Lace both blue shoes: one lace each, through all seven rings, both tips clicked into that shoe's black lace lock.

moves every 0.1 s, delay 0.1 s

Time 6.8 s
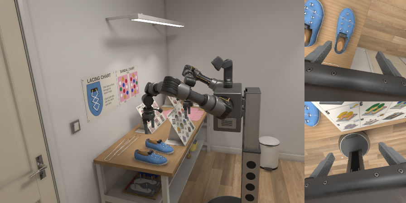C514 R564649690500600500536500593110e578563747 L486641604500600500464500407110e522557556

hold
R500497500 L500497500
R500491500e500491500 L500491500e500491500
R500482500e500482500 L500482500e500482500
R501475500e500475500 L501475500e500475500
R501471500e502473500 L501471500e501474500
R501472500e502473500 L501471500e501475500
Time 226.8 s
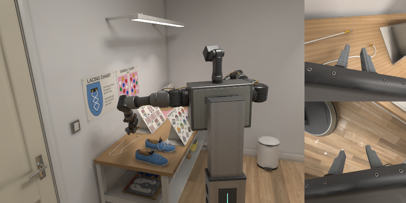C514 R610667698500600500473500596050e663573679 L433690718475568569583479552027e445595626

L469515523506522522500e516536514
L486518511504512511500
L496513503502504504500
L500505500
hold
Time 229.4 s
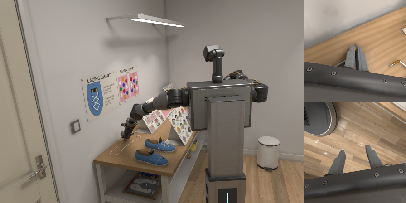C514 R610667698500600500473500596050e663573679 L420708732468571563589500545004e464618644

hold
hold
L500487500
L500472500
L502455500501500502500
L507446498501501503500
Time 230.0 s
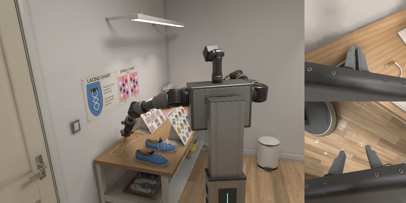C514 R610668698500600500473500596050e663573679 L420702732468570563589500545005e461613643

L511438498502502504500
L514434498503503505500
L515434498503503506500e480460476
L515434498503502506500e484466477
L514434498503502506500
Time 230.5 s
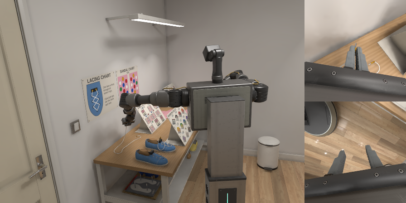C514 R610667698500600500473500596050e663573679 L426672731464565567590506542004e448592632

L514434498503502506500
L514433499503502506500
L515433499503502507500
L515434498503502507500
L515434498503502507500e498481489
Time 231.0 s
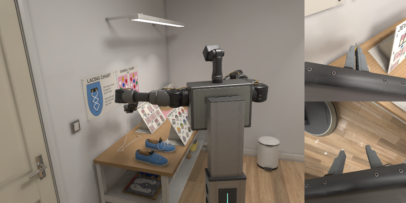C514 R610667698500600500473500596050e662573679 L433640729460557572591513540004e442581621

L514434499503502507500
L514432499504503508500
L514433498504503509500
L514433498505503510500
L515432499505503511500
